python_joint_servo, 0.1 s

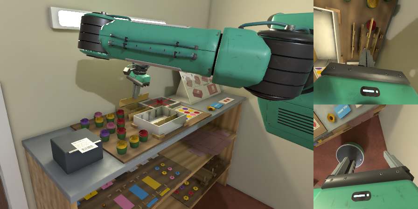R joints 144 80 -126 125 -73 100 -137, 412 -406 1074, 0 0 -100, 0 -100 0, 110. L joints 96 37 -105 89 -96 74 -23, 695 211 912, 21 4 -98, 95 23 22, 1. Torso joints 592. Base. Camera -106 654 1195, 77 -55 -33, -57 -82 4
right.servo_j([2.518, 1.393, -2.199, 2.173, -1.272, 1.739, -2.387])
right.gripper.move(0.110)
left.servo_j([1.682, 0.638, -1.826, 1.545, -1.678, 1.283, -0.403])
left.gripper.move(0.001)
torso.move(0.592)
base.move(0.000, 0.000, 0.000)

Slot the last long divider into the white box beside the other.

left.servo_j([1.683, 0.671, -1.810, 1.671, -1.612, 1.346, -0.334])
left.gripper.move(0.000)
